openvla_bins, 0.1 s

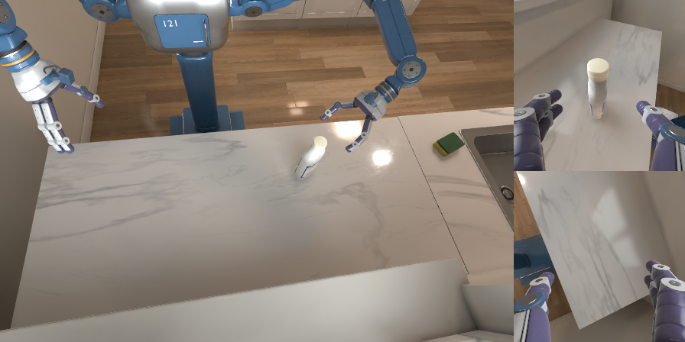R -401 -110 593, 19 60 78, -15 80 -58, 126, tips 0 -75 146, 12 74 147, -12 74 147. L 242 -118 773, -71 62 34, -53 -79 32, 107, tips 0 63 146, 12 -62 147, -12 -62 147. Camera 837, 7 -42 -90

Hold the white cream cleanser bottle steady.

128 128 128 128 128 128 255 128 128 128 128 128 128 128 128 128 128 128 128 128 128 128 218 128 128 128 128 128 128 128 128 128
